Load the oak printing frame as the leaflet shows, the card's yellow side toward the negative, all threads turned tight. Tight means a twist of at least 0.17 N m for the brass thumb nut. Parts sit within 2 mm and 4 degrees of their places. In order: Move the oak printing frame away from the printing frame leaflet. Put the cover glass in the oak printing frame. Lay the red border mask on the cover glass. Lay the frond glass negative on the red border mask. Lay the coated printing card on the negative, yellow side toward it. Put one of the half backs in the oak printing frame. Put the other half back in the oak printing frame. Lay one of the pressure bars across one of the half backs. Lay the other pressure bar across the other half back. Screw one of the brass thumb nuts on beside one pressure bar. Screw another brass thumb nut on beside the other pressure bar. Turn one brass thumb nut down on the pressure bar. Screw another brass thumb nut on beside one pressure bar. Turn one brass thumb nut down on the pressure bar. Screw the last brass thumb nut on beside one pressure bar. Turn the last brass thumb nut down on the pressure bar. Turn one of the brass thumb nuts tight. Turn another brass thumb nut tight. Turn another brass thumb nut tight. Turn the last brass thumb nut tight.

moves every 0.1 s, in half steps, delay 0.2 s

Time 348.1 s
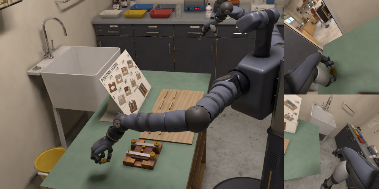C530 R592669707500600500434500576096t515488623i521606624m504606625r487607622l472604602e679659696 L442723504501600499600499504018t515470624i524437625m507437625r490458556l478458551e536657472

L574500556500524500500t501487496i499506498m499505498
L574502556501526498500t501486496i499507498m499506498
L565502549501522498500t501485496
L548502536501516498500
L529504523501510498500t501486496i498508498
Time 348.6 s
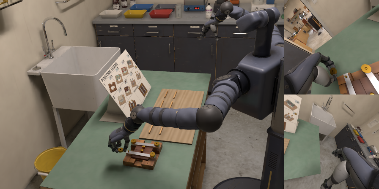C530 R592669707500600500434500576096t515488623i521606624m504606625r487607622l472604602e679659696 L461722518500600498598500482018t515470624i524437625m506437625r490457556l478458551e546654467

L514504510r500499500
L505504504
hold
hold
L500500500
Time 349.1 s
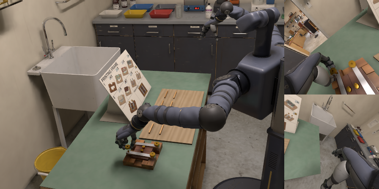C530 R592669707500600500434500576096t515488623i521606624m504606625r487607622l472604602e679659696 L466723522501600499597499477018t516469624i524436626m506437625r490457556l478458551e549652467

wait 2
L501508498e501510498
L502516499e501508498
L502516499
L500510500
L500510500
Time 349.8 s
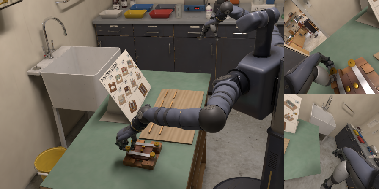C530 R592669707500600500434500576096t515488623i521606624m504606625r487607622l472604602e679659696 L467725522501600499597499477018t516469624i524436626m506437625r490457556l478458551e549654466

L500512500
hold
hold
L502500501t500486496
hold
